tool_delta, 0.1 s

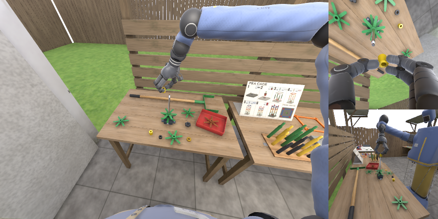R -6 379 591, -31 94 16, -78 -15 -61, 15, tips 0 -21 159, 15 16 161, -15 16 161. Base. Head 1 43. Camera 683, 0 69 73, 100 0 0

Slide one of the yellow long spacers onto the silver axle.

R519482484497502493486t500507496i500493497m500493497 B500500500 E499500
